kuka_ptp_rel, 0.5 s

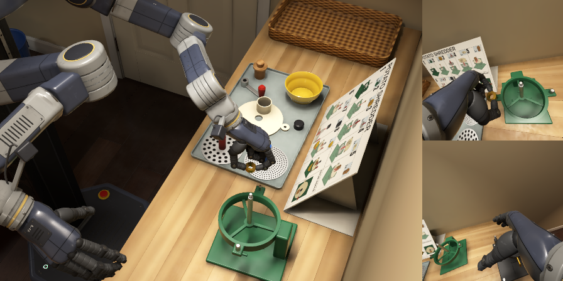R joints -19 103 83 104 -51 -100 -37, 525 -319 1219, 31 59 -74, 88 -47 -1, 96, tips 15 -12 123, 21 106 124, 4 106 125, -13 107 122, -28 104 102. L joints 16 64 -66 74 28 -83 80, 630 60 1019, 5 -24 -97, -88 -47 7, 11, tips 17 -29 106, 18 -64 108, 6 -45 62, -10 -42 56, -22 -41 51. Torso joints 666. Base. Camera 917 -597 1997, -33 55 -77, 87 48 -3

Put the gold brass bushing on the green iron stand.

R: PTP_REL {A1 -0.11, A2 0.00, A3 -0.03, A4 0.12, A5 0.00, A6 0.00, A7 -0.03}
L: PTP_REL {A1 -12.60, A2 6.12, A3 3.33, A4 -15.61, A5 2.76, A6 4.43, A7 -3.74}
L: GRIP(0.0)
